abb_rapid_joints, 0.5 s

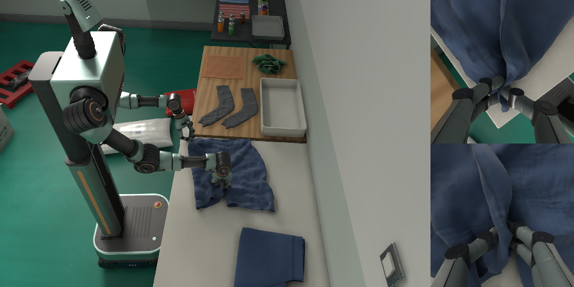R joints 24 -8 59 2 -82 8, 541 -124 28, 1 16 -99, 100 -9 -1, 0, tips 0 -10 147, 12 6 147, -12 7 148. L joints -19 0 107 14 -72 42, 376 183 30, 28 -23 -93, -71 -71 -4, 0, tips 0 6 145, 12 -5 148, -12 -7 144. Torso joints 832. Base. Camera 468 -1025 1336, 3 67 -74, 100 -3 1
T_ROB_R: MoveAbsJ [24.3,-8.5,59.0,1.7,-82.3,8.3], vmax, fine, tool0;
T_ROB_R: g_MoveTo 0.0;
T_ROB_R: Set_thumb [0.0,-9.9,146.5];
T_ROB_R: Set_index [11.5,5.5,147.3];
T_ROB_R: Set_middle [-11.5,6.8,147.8];
T_ROB_L: MoveAbsJ [-18.8,-0.3,107.2,13.6,-72.3,42.1], vmax, fine, tool0;
T_ROB_L: g_MoveTo 0.0;
T_ROB_L: Set_thumb [0.0,5.6,145.0];
T_ROB_L: Set_index [11.5,-5.0,148.0];
T_ROB_L: Set_middle [-11.5,-6.7,143.6];
Set_torso [831.7];
Set_base [0.0,0.0,0.0];

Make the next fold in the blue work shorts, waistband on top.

T_ROB_R: MoveAbsJ [23.0,-8.6,62.9,1.4,-84.5,8.2], vmax, fine, tool0;
T_ROB_R: Set_thumb [0.0,22.5,125.7];
T_ROB_R: Set_index [11.5,-18.8,133.1];
T_ROB_R: Set_middle [-11.5,-21.0,131.7];
T_ROB_L: Set_thumb [0.0,-23.4,126.0];
T_ROB_L: Set_index [11.5,22.3,131.5];
T_ROB_L: Set_middle [-11.5,9.6,135.1];
Set_base [-0.1,0.1,0.0];
